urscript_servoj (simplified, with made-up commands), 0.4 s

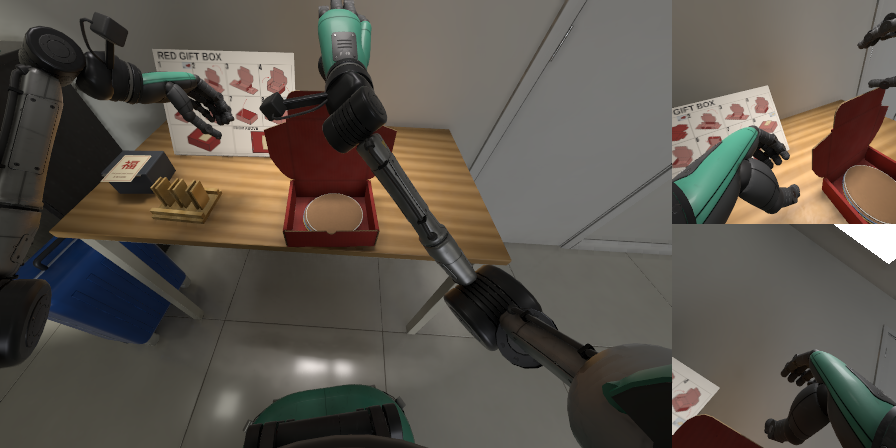R joints 47 11 -34 110 -35 -54 47, 656 -61 1115, 91 -3 -41, 41 -1 91, 63, tips 15 8 124, 21 86 125, 4 85 125, -12 86 121, -28 88 109. L joints 61 30 -18 81 70 -76 10, 648 165 997, -4 -54 -84, -94 30 -15, 37, tips 15 -21 125, 21 -72 125, 4 -73 125, -13 -73 122, -27 -75 109. Torso joints 203. Base. Camera 158 -10 1245, 63 -9 -77, -12 -99 2
right: servoj([0.8243, 0.1898, -0.5921, 1.9217, -0.6142, -0.9357, 0.8232])
right: rq_move(89)
right: set_thumb([0.015, 0.008, 0.124])
right: set_index([0.021, 0.086, 0.125])
right: set_middle([0.004, 0.085, 0.125])
right: set_ring([-0.012, 0.086, 0.121])
right: set_little([-0.028, 0.088, 0.109])
left: servoj([1.0624, 0.5259, -0.3174, 1.4165, 1.2158, -1.3303, 0.1676])
left: rq_move(157)
left: set_thumb([0.015, -0.021, 0.125])
left: set_index([0.021, -0.072, 0.125])
left: set_middle([0.004, -0.073, 0.125])
left: set_ring([-0.013, -0.073, 0.122])
left: set_little([-0.027, -0.075, 0.109])
set_torso([0.203])
set_base([0.000, 0.000, 0.0000])

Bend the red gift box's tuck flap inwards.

right: set_little([-0.027, 0.087, 0.109])
left: servoj([1.0818, 0.4642, -0.3495, 1.4571, 1.0743, -1.3232, 0.5688])
left: set_middle([0.004, -0.073, 0.126])
left: set_ring([-0.012, -0.073, 0.122])
set_base([0.000, 0.000, -0.0003])
